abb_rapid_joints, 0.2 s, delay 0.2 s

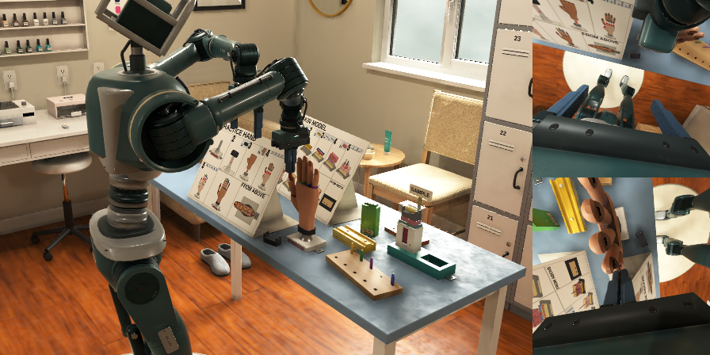R joints 109 -6 -123 71 122 -66 142, 478 62 220, 0 -1 -100, -98 -21 0, 2. L joints 112 30 -90 118 -68 91 -79, 335 65 356, 0 0 -100, 21 -98 0, 110. Torso joints 495. Base. Camera -262 -1443 806, 38 86 -35, 92 -40 1
T_ROB_R: MoveAbsJ [109.2,-6.0,-123.1,71.1,122.0,-66.2,142.3], vmax, fine, tool0;
T_ROB_R: g_MoveTo 2.1;
T_ROB_L: MoveAbsJ [111.7,29.5,-90.0,117.9,-68.2,90.5,-79.2], vmax, fine, tool0;
T_ROB_L: g_MoveTo 109.6;
Set_torso [495.5];
Set_base [0.0,0.0,0.0];

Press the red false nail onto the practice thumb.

T_ROB_R: MoveAbsJ [107.6,-6.5,-123.9,70.1,121.2,-65.7,142.0], vmax, fine, tool0;
T_ROB_R: g_MoveTo 0.2;
T_ROB_L: MoveAbsJ [111.5,29.5,-90.1,117.5,-68.3,90.6,-79.6], vmax, fine, tool0;
Set_base [0.1,0.0,0.0];
